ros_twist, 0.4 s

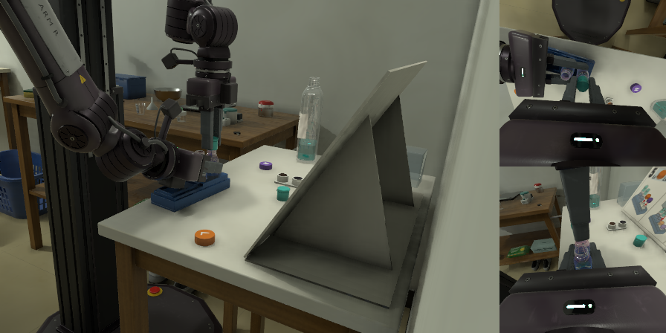R 264 -5 48, 6 95 -31, 100 -7 0, 26. L 264 1 96, 0 0 -100, -13 99 0, 22. Base. Camera 691 -599 289, -47 83 -31, 86 51 5

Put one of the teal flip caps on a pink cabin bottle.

right_twist: {linear: {x: 0.000, y: 0.000, z: 0.000}, angular: {x: 0.00, y: 0.00, z: 0.00}}
right_gripper: {position: 0.000}
left_twist: {linear: {x: 0.000, y: -0.001, z: -0.013}, angular: {x: 0.00, y: 0.00, z: 0.00}}
left_gripper: {position: 0.000}
cmd_vel: {linear: {x: 0.000, y: 0.000}, angular: {z: 0.000}}
